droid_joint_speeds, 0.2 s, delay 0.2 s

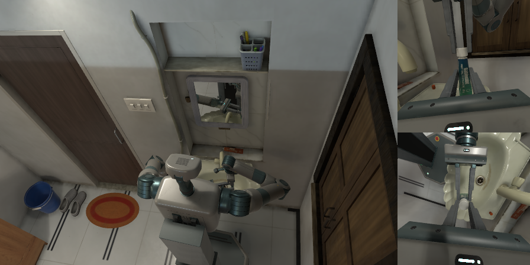R joints 38 30 -63 134 -128 116 158, 386 -125 1006, 2 -2 -100, 96 27 1, 29. L joints 46 23 -125 97 -92 -50 -42, 386 -121 935, 38 -93 0, -93 -38 5, 33. Torso joints 921. Base. Camera -476 -379 2827, 54 25 -80, 24 -96 -14

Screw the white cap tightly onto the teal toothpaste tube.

[0.05, 0.03, -0.07, 0.00, 0.03, -0.06, -0.19, 0.65, 0.00, 0.00, 0.00, 0.00, 0.00, 0.00, 0.00, 0.77, 0.000, 0.000, 0.000, 0.00]
